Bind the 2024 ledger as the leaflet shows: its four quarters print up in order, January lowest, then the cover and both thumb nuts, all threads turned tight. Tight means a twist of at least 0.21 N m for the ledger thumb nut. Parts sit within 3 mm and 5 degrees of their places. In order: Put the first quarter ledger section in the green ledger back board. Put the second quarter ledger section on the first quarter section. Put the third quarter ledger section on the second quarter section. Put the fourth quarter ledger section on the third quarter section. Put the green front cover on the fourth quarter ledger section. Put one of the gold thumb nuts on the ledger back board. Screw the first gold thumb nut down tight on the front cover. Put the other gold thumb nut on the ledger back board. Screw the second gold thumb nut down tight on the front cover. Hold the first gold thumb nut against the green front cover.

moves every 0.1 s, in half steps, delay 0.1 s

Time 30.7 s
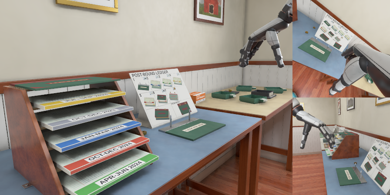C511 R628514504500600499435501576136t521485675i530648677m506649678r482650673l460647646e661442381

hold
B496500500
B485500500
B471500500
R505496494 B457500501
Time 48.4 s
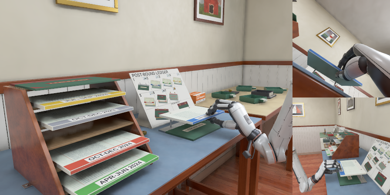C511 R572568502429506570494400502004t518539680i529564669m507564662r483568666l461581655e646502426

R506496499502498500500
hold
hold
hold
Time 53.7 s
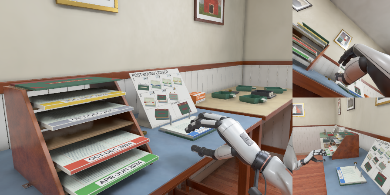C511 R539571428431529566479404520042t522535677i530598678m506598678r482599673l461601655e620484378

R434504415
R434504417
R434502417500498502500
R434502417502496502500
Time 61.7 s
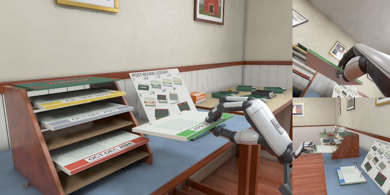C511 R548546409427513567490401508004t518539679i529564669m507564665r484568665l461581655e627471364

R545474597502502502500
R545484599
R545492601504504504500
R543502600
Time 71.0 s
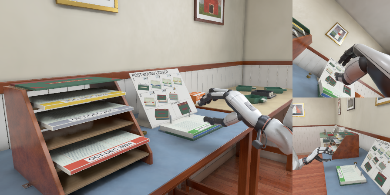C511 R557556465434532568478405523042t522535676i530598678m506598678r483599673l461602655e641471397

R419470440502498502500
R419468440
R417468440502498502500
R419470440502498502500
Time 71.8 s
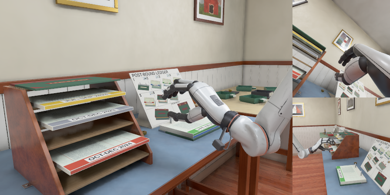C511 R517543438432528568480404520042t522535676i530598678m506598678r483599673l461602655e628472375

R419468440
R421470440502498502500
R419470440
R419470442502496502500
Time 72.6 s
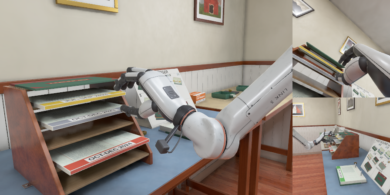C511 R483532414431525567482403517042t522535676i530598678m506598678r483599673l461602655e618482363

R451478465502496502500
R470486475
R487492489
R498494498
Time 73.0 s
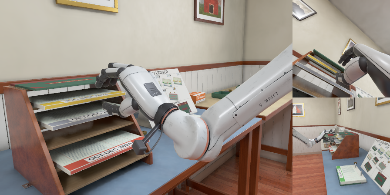C511 R472528407430524567482403517042t522535676i530598678m506598678r483599673l461602655e614489359

hold
hold
hold
hold
R504496502
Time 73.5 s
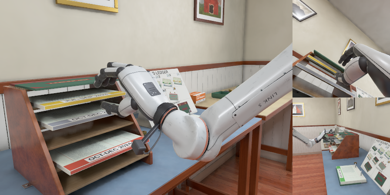C511 R472528407429524567482403516042t522535676i530598678m506598678r483599673l461602655e614489359

hold
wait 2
Rt500496500i501494500m499494501r498494501l498494501
Ri501494501m499491499r498490498
Ri501494500m500490498r499489498l499493501
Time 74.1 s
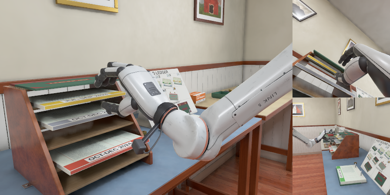C511 R472528407429524567482403516042t522534676i530597678m506597678r482598673l460601655e614489359

Ri500492499m501489496r501489497l499492500
Ri499491498m501490497r501491498l500492500
Ri499492499m500491498r501491498l500492500
Ri499492499m500491498r501491497l502492499
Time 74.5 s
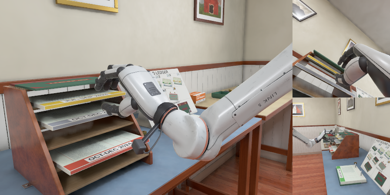C511 R472528407429524567482403516033t521531676i531586677m506583675r482583670l458590656e614489359

Ri499492498m500491497r501491497l502493499
Ri499491497m501491496r501491497
Ri499490497r501493498
Ri500492498
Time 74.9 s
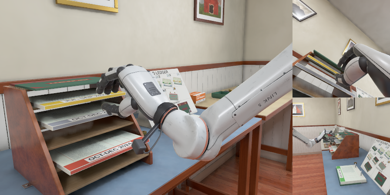C511 R472528407429524567482403516022t521531676i530576675m506571672r483572667l461581655e614489359

Ri500494498m500499500
R502496502
R491498511
R478502520
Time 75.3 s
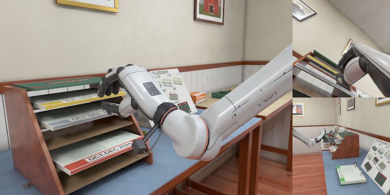C511 R472528407429524567482403516016t522531676i529567672m507568670r483568665l461581655e614489359

R473504526
R475500526
R480496524
R482496522
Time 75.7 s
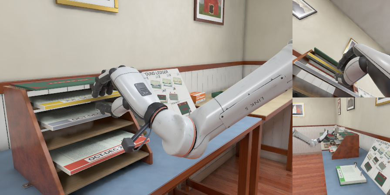C511 R466529412430524567482403516016t522531676i529567672m507568670r483568665l461581655e611495361

R482496520
R486498517
R495496510
R502496504
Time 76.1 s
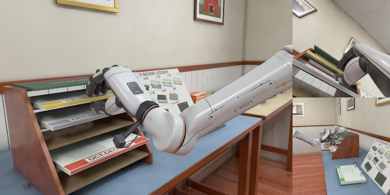C511 R462529417430524567482403516016t522531676i529567672m507568670r483568665l461581655e609500363

hold
hold
Rt499512501i500495497m500493495
Rt496506503
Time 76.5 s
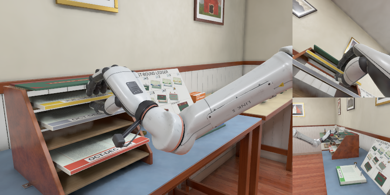C511 R461528417429524567482403516016t522531676i529567672m507568670r483568665l461581655e609501364

Rt497507502i500496497m500494495
Rt497508501i499496497m501497496
Rt498514499m501496495
Rt498517498m501495495
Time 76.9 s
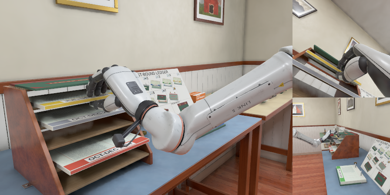C511 R461528417429524567482403516006t519536679i529563669m506563666r483568665l461581655e609501364

Rt500524496m499493494
Rt501529493m499490492
Rt503530492m501490492
hold
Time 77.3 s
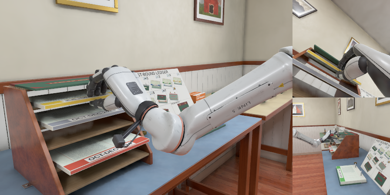C511 R461529417429524567482403516004t517539680i529564669m507565665r483568665l461581655e609501364

hold
hold
R516496483500500502500
R529496467502500504500
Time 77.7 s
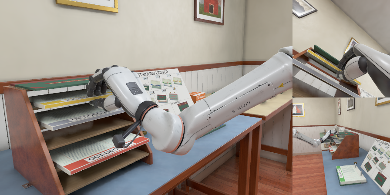C511 R462529417429523567482403516004t517540679i529565669m507565665r483568665l461581655e610500363

R541496452504500504500
R549498444503502506500
R560498437505502509500
R566498436507502509500
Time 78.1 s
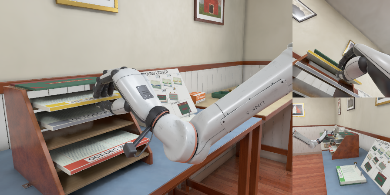C511 R471529406428518567486402512003t517540679i529565669m507565665r483568665l461581655e613492358

R573496433507502509500
R577494431507502509500
R581492433507502509500
R585492448505502507500
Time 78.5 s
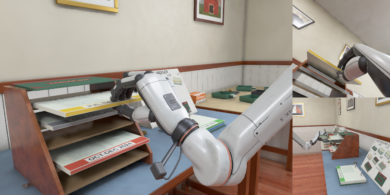C511 R484528394427512568491401508004t518540679i529565670m507565665r483568665l461581655e616486354

R587492496
R584490542
R580490572500502502500
R577490580
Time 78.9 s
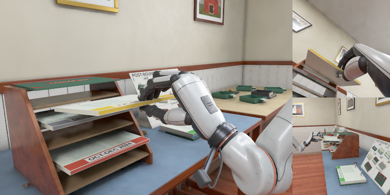C511 R503528391427509568493400506005t518540679i529567670m507566666r483568665l461581655e622476353

R577488582500502500500
R575490579498502500500
R575492577
R575494579500502502500
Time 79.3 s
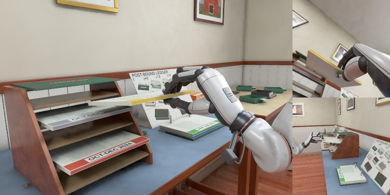C511 R519527408427512567491401508005t518540679i529567671m507566665r483568665l461581655e630467361

R576496584500502500500
R574500583
R572506583
R570510583502504502500
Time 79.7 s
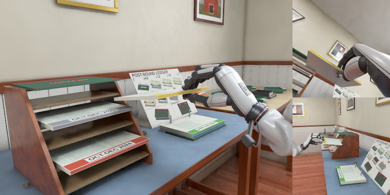C511 R537528428427513567490401509005t518540679i529567671m507566665r483568665l461581655e639461373

R568516585
R564522584
R562528584
R562532584504504504500
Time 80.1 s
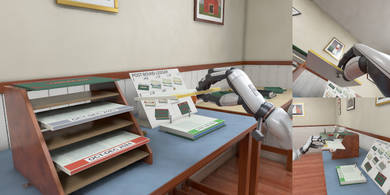C511 R549531444428513568490401508005t518540679i529567671m507566665r483568665l461581655e641462382

R559538582
R554542584504504504500
R553542581506504505500
R555544582506504505500
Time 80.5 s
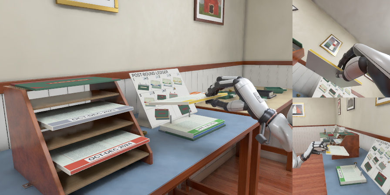C511 R562540462429511569492401507005t518540679i529567671m507566666r483568665l461581655e642469396

R555544582504502504500
R551544581504502504500
R544544583506504505500
R536542582504504504500
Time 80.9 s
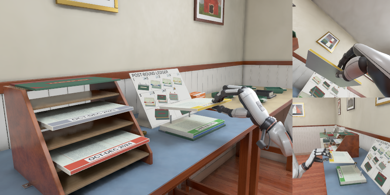C511 R574552482430507571494400504005t518540679i529567671m507566665r483568665l461581655e646484416

R515536576
R492528566502502502500
R477518552
R475510534
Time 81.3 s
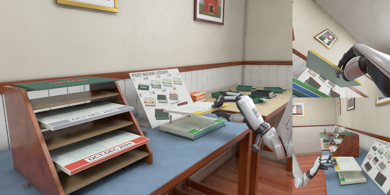C511 R576559497430505571496400502005t518540679i529567671m507566665r483568665l461581655e647493423

R485502515
R494496501
hold
hold
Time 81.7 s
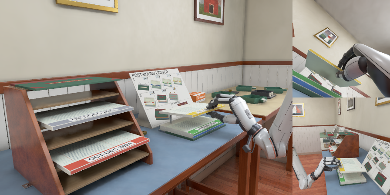C511 R573561502431505572495400502005t518540679i529567671m507566666r483568665l461581655e646497424

hold
hold
hold
R500496498
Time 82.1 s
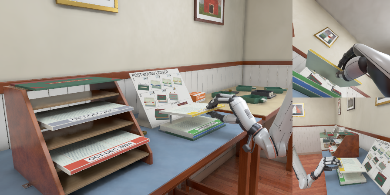C511 R573561502431505572495400503005t518540679i529567671m507566665r483568665l461581655e646496424

hold
R500496498
hold
hold
R502506500504498502500
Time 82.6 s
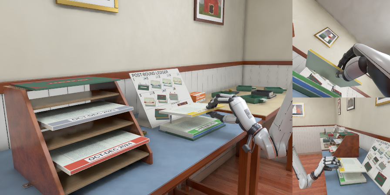C511 R572561501431505572495400503005t518540679i529567671m507566665r483568665l461581655e646496424

R504516500506496505500
R506520501506496505500
R504514498
R502510498
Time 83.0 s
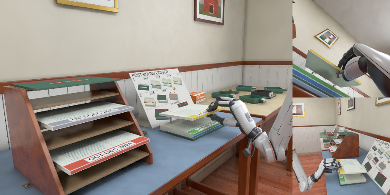C511 R573564502429502571496400500004t518540679i529567671m507566665r483568665l461581655e646501426

R500506498500500500500
R500504500
R502504500
hold
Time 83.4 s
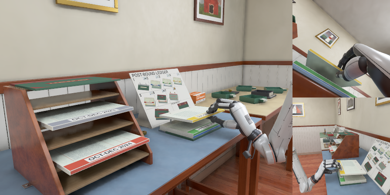C511 R573567502429503570496400500005t518540679i529567671m507566665r483568665l461581655e646503426

hold
hold
R502498498
hold
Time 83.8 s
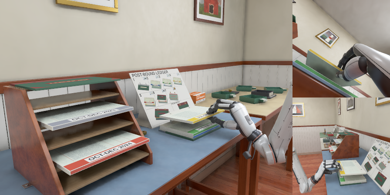C511 R573567502429503570496400500005t518540679i529567671m507566665r483568665l461581655e646503426

R502498498
hold
hold
R502502500500500500500
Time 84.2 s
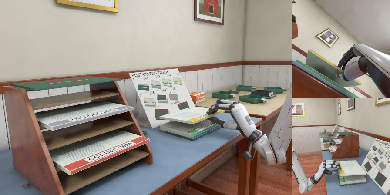C511 R573567502429503571496400500005t518540679i529567671m507566666r483568665l461581655e646503426

R500508500
R500510498
R500508498
R502508500498500500500
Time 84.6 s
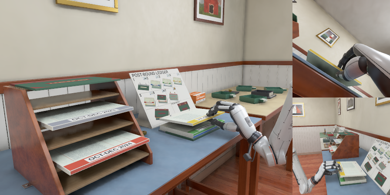C511 R573570502429504570495400501005t518540679i529567671m507566665r483568665l461581655e646504427

R502508500496500498500
R500504500494500495500
R500502502493500493500
hold
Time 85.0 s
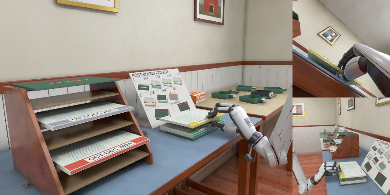C511 R573572502429509570492400505004t518541679i529566670m507565665r483568665l461581655e646504427

hold
hold
hold
R504498500
hold
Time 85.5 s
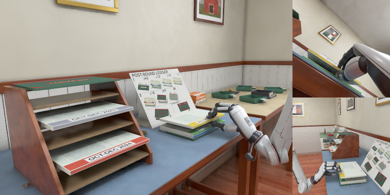C511 R573572502430511570490401506004t518540679i529566670m507565665r483568665l461581655e646502426

hold
hold
R504496498
hold
hold
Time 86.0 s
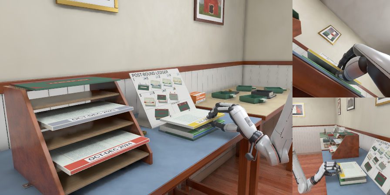C511 R573572502430511570490401506004t518541679i529566670m507565665r483568665l461581655e647502427

R504496500
hold
hold
R502496500494502495500t502508499i500497498m500494496
R500494502489502491500t500501500i500499500m500499500
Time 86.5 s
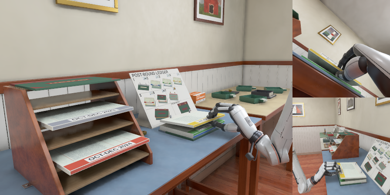C511 R573572502430512570490401507004t518540679i529566670m507565665r483568665l461581655e647502427

R500488504485502489500t500499500i500501500m499501500r500501500l500501500
R497490506481504486500t500500499i500503501m498502500r500502500l500502500
R497490506481502484500t499499499i500504500m499503500r500503500l500503500
R500492500485502487500i500504501m500503501r500504500l500504500
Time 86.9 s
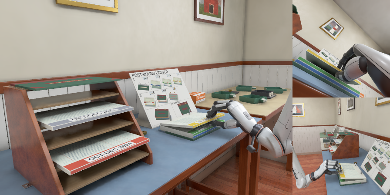C511 R573572503433529568480404520010t519537679i529568670m506567665r484570665l461583655e649490422

R511494489491502493500t501495498i500515504m499515506r499514504l500510500
R522496476t502493497i501525506m500520508r499519505l500511500
R529498471t503494498i501524506m500521509r499516505l501512500
R529498471t503496498m500517507r500515503l500510500
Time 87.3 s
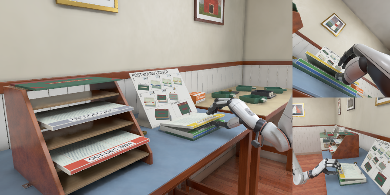C511 R576571500435534568477406525032t520533677i529588675m506584672r483586670l461593655e650486420

R531492469t502500498r500510502l500507500
R536484463t500503500m500506502r500507501
R542474458t499504501i500501500r500503501
R544470456
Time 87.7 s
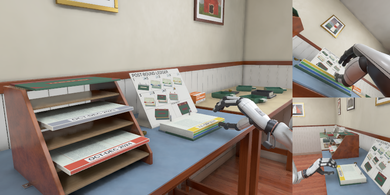C511 R583569493435534568477406525044t522532675i530597678m506597678r482598672l461601655e652481419

R538472463
R527478474
R513488487
hold
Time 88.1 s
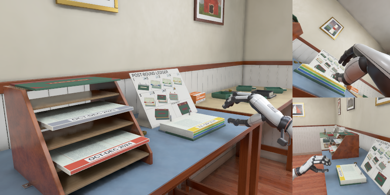C511 R590564486435534568477406525042t521535676i530597678m506598678r483599673l461602655e657474415

hold
R502498498
R500496496
R487496485
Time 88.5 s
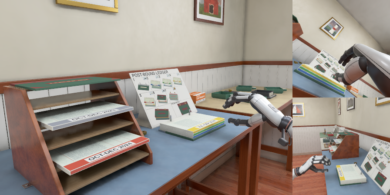C511 R590564486435534568477406525042t521535676i530597678m506598678r483599673l461602655e657474415

R471498469
R453498449502498500500
R440498436
R431498427502500502500
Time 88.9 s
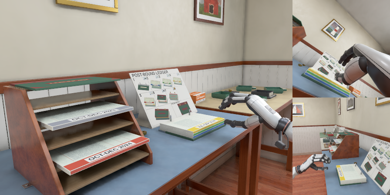C511 R582564478434533567477406524042t521535676i530598678m506598678r483599673l461602655e652474412

R425498423
R421498420502498502500
R423496422
R425498423502498502500
